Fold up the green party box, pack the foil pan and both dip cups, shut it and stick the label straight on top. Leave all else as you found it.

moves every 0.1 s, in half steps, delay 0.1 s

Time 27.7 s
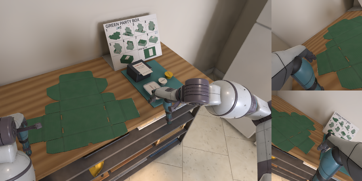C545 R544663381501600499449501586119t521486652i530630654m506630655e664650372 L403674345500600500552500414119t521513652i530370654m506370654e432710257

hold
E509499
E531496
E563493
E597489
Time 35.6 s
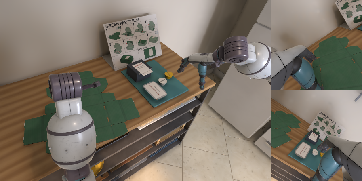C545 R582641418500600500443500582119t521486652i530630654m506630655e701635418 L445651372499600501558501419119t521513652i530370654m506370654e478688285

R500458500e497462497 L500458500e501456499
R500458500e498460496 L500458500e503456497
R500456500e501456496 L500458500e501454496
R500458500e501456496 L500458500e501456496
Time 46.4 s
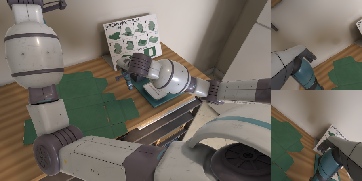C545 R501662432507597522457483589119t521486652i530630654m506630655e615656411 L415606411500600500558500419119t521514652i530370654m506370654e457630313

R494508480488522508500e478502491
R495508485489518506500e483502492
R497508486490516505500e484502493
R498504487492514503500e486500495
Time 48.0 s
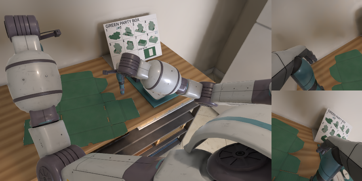C545 R497669430503600505489495599102t522496653i530617656m506620654e606657407 L405632407498600501560502420102t522503653i530381655m506380654e460641303

R492514523500508500500t500510500i500497499m500489500 L458614483502496504500t500490500i500510500m500511500
R492516523500508500500t500510500i500493500m500490500 L457616482502496504500t500490500i500510500m500510500
R491516522501508501500t500511500i500490500m500490500 L454616482502496504500t500489500i500510500m500510500
R489518523501508501500t500510500i500490500m500489500 L457616485502496504500t500489500i500510500m500511500
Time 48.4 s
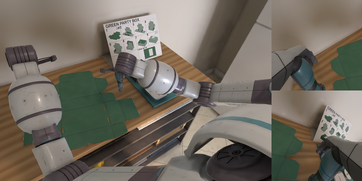C545 R495672435504600505495495600079t522509653i530610655m506606654e604657406 L395656403496600501563503422076t522491653i530395655m506394654e464649294

R489536523500506500500t500509500i500490500m500495500 L467616491502496504500t500498500i500501500m500501500
R488552522500504500500t500502500i500495500m500495500 L477612501t500487499i500509499m500505499
R488564516t500502500i500495500e501508490 L489596509501498501500t499500500i500503500m500503500
R488562510i500498500m500499500e504508490 L499574513t500498500i500503500
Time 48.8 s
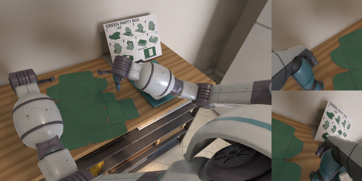C545 R493681440504600504499496600061t522518653i530600655m506597655e602658404 L389681402495600501564505424056t522479653i530404655m506401654e469655290

R493550504t500514498i500490499m500495499e504508490 L503552508t500492499i500506499m500503500
R497538500t500501500i500498500m500499500e505510491 L506538503t500499500i500500499m500501500
R499526499e504508493 L504524501t500502500i500498500
R500520497m500502500e503506494 L503518500
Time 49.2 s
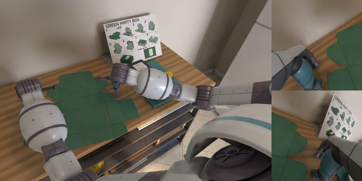C545 R491691441504600505499495600051t522524653i530594654m506594654e602659403 L389691404494600502565505424051t521477653i530406654m506404654e472658290

R499510499 L500512500
Rt500499500m500501500
Lt500503501
Rt500498500 L500512500t501504501
R497506500 L501512501t501505501
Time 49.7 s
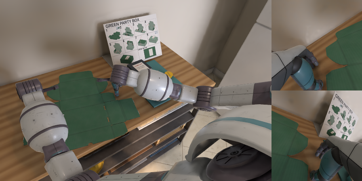C545 R491693441503600504499496600055t522522653i530596655m506596654e603660402 L389692404494600502565505424053t521477653i530404654m506404654e472658291

R487506496t500497500 L513510504t501506501
R478506491 L523506508
R478504491t502495501 L520506508t503507501
R484504496t503495501 L513506507
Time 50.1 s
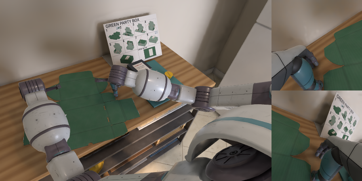C545 R489693439503600504499496600054t519522652i530596655m506596654e601660401 L392692404494600501564505424055t519479653i530404654m506404654e473659290

R490500499t504495501 L507502504t505506501
R494496497t507495501 L506498503
R494488497t508495501 L506490503t508506501
R493478496t509495501 L509480503
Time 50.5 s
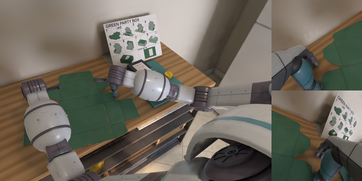C545 R488693439504600504499496600055t516521653i530596655m506596654e599659401 L393692405494600501564505423056t517480653i530404654m506404654e474659290

R488466495t511495501 L512468505t510505500
R484462491t512495501 L516466507t511505500
R477464489t513495501 L524466509500500497500t512504500
R468466487499498504500t514495501e473484502 L532470513501502496500t513504501
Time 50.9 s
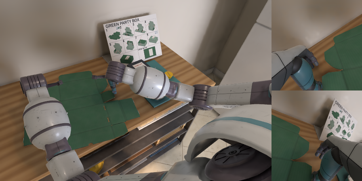C545 R486685439504600505498495600055t516521653i530596655m506596654e597658402 L395684405493600502564506423056t517481653i530404654m506404654e473658290

R457472485497490506500t515494501e477486504 L540476518501508493500t514504501
R450482483497484509500t517494501e482490502 L547486522503516491500t515504501
R447496483498478511500t516495501 L549498524505522488500t514504501
R447506483499474513500t516495501 L548508525507528487500t514504501
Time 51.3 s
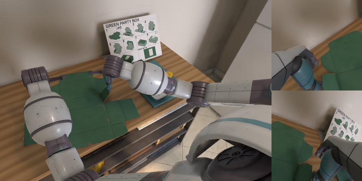C545 R478678436499600503488497599057t522519653i530596655m506596654e593654403 L403677408497600503556504417057t522481653i530404654m506404654e472657291

R451506488500472514500 L542508523508530488500
R457496490501470517500 L536494520511530488500t502500500
R464510486499470516500t501501500 L539506514511528488500t500499500
R467520486499472516500t500502500 L540518513509528487500t499498500
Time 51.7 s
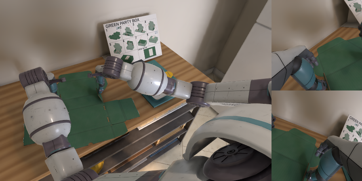C545 R467680433489599502467495594061t533515654i530596655m506596654e594655404 L412679413507599508536505407060t531484654i530404654m506404654e472657291

R470530485500474514500t498502500 L533528509508526488500t497498500
R476538488500478511500t496502500 L524534506508522491500t495498500
R483542489500482508500t494502500e518510501 L517540502505516494500t494497499
R491538492500488506500t493502500e516508501 L513538498504512496500t493497499
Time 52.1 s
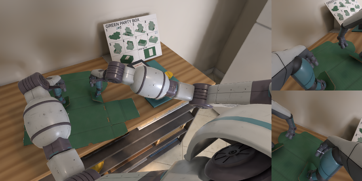C545 R461686430481598499451491587059t530518654i530596655m506596654e598657403 L419685415516598512519509402057t527482654i530404654m506404654e473658292

R497530494500494503500t492502499 L507530498
R500520497t493502499 L503520500501502501500t496499500
R504504501t495501499 L499504499500500503500t497500500
R509490505500502497500t496501500 L491490497497496503500
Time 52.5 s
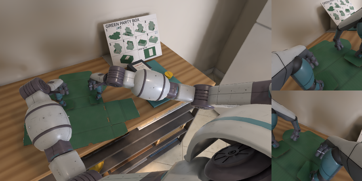C545 R460690429479598498447490585056t522520653i530596655m506596654e600658403 L421690415516598513515510402055t522479653i530404654m506404654e474660291

R519470509503508491500 L479470494495490506500
R530454512502514486500t499500500 L467454488493486513500
R547454511504522481500 L457454479492480517500t500501500
R560462509504526479500t502499500e493484513 L449464469491474519500t501501500
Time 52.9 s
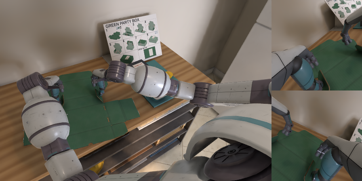C545 R466683431486599501453493588055t519521653i530596655m506596654e599656404 L415683413509599510522507403055t520479653i530404654m506404654e472658290

R568476500506528479500 L449478455491472519500
R572488488505530480500t502499500 L456488442492472517500
R571502454504528487500 L477502422496474510500t501500500
R567502426505524494500e519532474 L495502403503476506500
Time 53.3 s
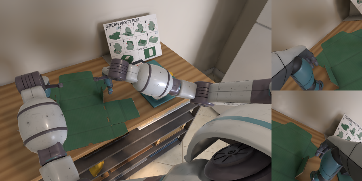C545 R481679430500600506472495596056t521520653i530596655m506596654e600655405 L404678402495600504541506409055t521480653i530404654m506404654e470657284

R566504411506524497500e519534468 L508504392504476504500e535534404
R564502414506524497500e516532465 L508504395503478503500e539530411
R550504432506518497500e509528464 L506504421503484503500
R532506451503512497500e500550424 L505506445501488501500
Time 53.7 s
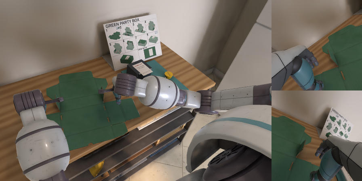C545 R495679413501599510489490599057t521520653i530596655m506596654e604663399 L405678380491599507556510418055t521480653i530404654m506404654e476663264

R526506461500512497500e494570380 L503508456500490500500
R527506462501512499500e494566371 L501504455500490500500
R535508453504510498500e505552387 L504506443500490500500
R547520435503506497500e522548392 L510518425500494500500
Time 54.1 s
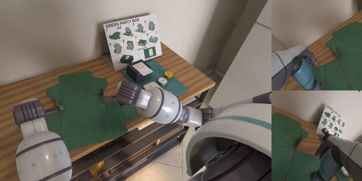C545 R501680404502599511497489599057t521520653i530596655m506596654e605675378 L405679369490599507562512423055t521480653i530404654m506404654e481666254

R550530429503504497500e535540404 L511528418500496500500
R538534442 L509534435
R519534465 L507534463500500500500
R505538488 L505538488
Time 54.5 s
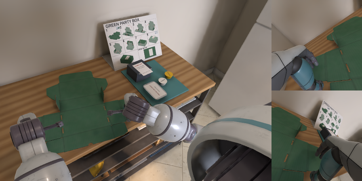C545 R510685391503599512499488599057t521520653i530596655m506596654e611683359 L407685354489599508565513425055t521480653i530404654m506404654e488667240

R499534499 L501534501
R497524500 L500524503
R500516497 L503516500
R500508497 L503508497
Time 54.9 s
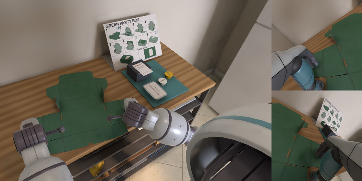C545 R510691391504599512499488599056t521520653i530596655m506596654e614685356 L408691354490599507564512424055t521480653i530404654m506404654e491669238

L501508499
R500508500500500500500 Lt500503501
Rt500498501
R496506499 L503508503t500504501
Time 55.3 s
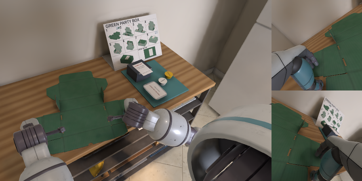C545 R510692390503599511499489599055t521522653i530596655m506596654e614685356 L408691353490599507564512424053t521478653i530404654m506404654e491668238

R483504495t500497501 L514506505
R476504494t501496501 L520506508t501505501
R477504495t503495501 L517506508
R484504496t504495501 L512506505t503505501
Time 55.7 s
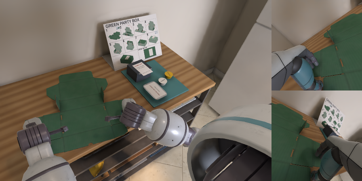C545 R507692389503599511499489599055t518522653i530596655m506596654e611684355 L411691354490599507564512424054t519479653i530404654m506404654e492669238

R491500497t506495501e495498506 L509502503
R494494497t508495501 L507496504t506506500
R493486499t510494501 L506488503t508507500
R491478497t511494500 L507478504t510506500
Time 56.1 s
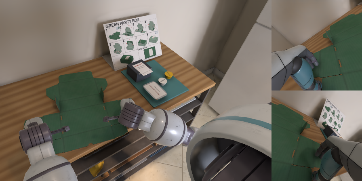C545 R506691389504599512499488599055t516521653i530596655m506596654e610684356 L412690355489599507564512424055t516479653i530404654m506404654e492669238

R488470495t512495500 L512472505t511506501
R486466492t513495500 L519470506t512505501
R478464491499500501500t514494501 L524468509t513505501
R470466488499498504500t515494501 L532470513501502496500t515505501
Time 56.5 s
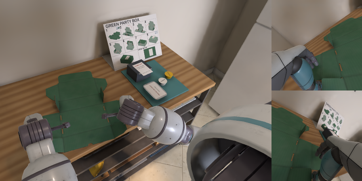C545 R504684389504599512498488599055t516521652i530596655m506596654e607683357 L413683355489599507563513424055t516480652i530404654m506404654e491668238

R458470486499492507500t516494501e471488511 L539476517503508491500t516506501
R451480485497486509500t518493501e480486533 L545486520504514490500t517506501
R447492486498478511500t518493501e491488539 L548498525505522488500t517506501
R449506485498474511500t517493501e505496527 L548508525508528488500t516506501
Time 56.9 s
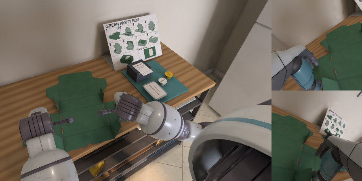C545 R496677386499599511489489599056t519521652i530596655m506596654e601680361 L421676358493599509556511418055t519480653i530404654m506404654e488667238

R451512488499472513500t511495501 L540512521510528490500t509504501
R459500489501470517500t505499501 L536498517511528488500t504501500
R466506487501470517500t502501500 L539506514509528487500t502499500
R468516487499472516500t500502500 L536516514511528488500t500498500
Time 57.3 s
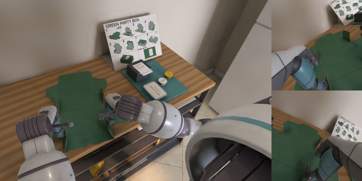C545 R486679383488599508468488594062t535515654i530596655m506596654e603679365 L430678363504599514538512408061t534485654i530404654m506404654e486665236

R467524488498474514500t497502500 L532524513510526490500t498498500
R473534488499478513500t495502500 L526532508508522491500t496497500
R481540488502482510500t494503500e534506510 L520540502505518494500t494497500
R490540490502486507500t492503500e530504512 L514540500504514496500t492497500
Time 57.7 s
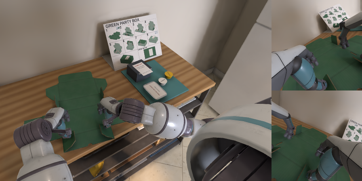C545 R479684380478597505453485587059t531517654i530596655m506596654e609680367 L437684365514597519522516404058t531483654i530404654m506404654e486665235

R496532496500490503500t491503500 L508532500503508497500t491497500
R499522499t491502499 L503522500t492498499
Rt493501499 Lt494499499
R504498501500502500500 L494500497500498503500
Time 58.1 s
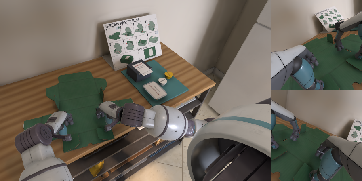C545 R478690379476597504448484584056t522521653i530596655m506596654e613681369 L439689365516597519517517403055t523480653i530404654m506404654e488666235

R512480505501506496500 L486482495497496506500t495500500
R523460511502512489500 L474460492495490509500e487492499
R537444516504518484500t500499500 L460446487492482514500t499501500e483488501
R546444521502510480500t502499500 L453440483489482517500t502501500
